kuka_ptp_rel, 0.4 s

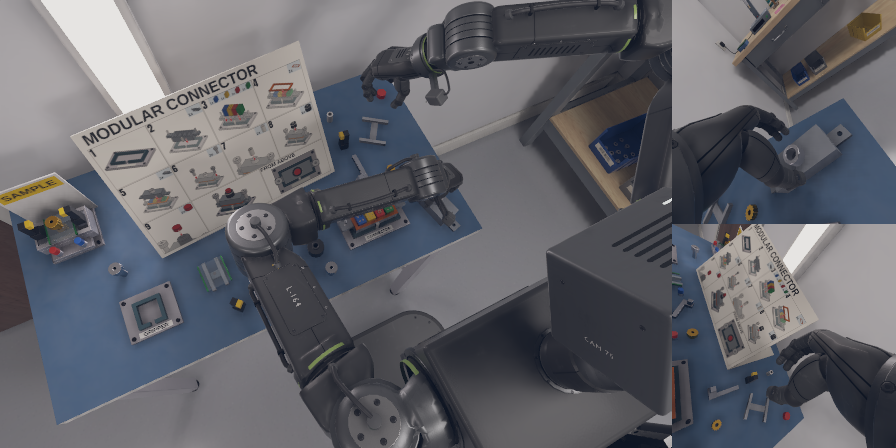R joints 123 37 -115 107 94 -47 34, 525 -60 1101, 0 0 -100, 79 61 0, 30, tips 13 18 105, 20 61 105, 6 60 105, -9 33 56, -18 33 50. L joints 75 11 -95 106 58 -53 26, 374 -151 902, 0 0 -100, -24 97 0, 53, tips 12 -6 105, 20 -72 106, 5 -72 106, -8 -34 55, -17 -33 50. Torso joints 724. Base. Camera 151 245 1711, 30 -19 -94, -44 -90 4

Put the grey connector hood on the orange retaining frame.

R: GRIP(29.9)
L: PTP_REL {A1 -1.79, A2 -0.22, A3 -1.34, A4 -1.46, A5 -1.75, A6 1.03, A7 -0.57}
L: GRIP(53.1)
